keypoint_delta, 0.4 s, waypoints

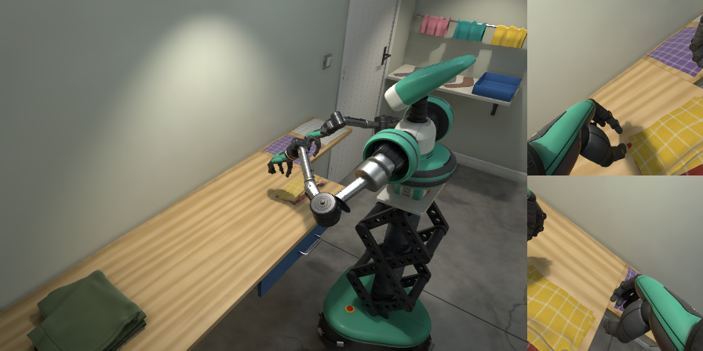R 236 935 1600, -6 100 -6, -82 -2 57, 31, tips 15 24 124, 21 70 125, 4 70 125, -12 71 121, -28 72 109. L 97 936 1422, 5 100 6, 76 0 -65, 32, tips 15 -23 124, 21 -54 125, 4 -87 125, -12 -87 121, -28 -89 109. Base. Camera 1924, 1 56 83, 100 -1 0

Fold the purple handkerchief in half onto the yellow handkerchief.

R489496511501499500508501494t500500500i500501500m500500500r500500500l500500500 L492495508502499499502500499t501500500i500500500r500500500l500501500 B500500500
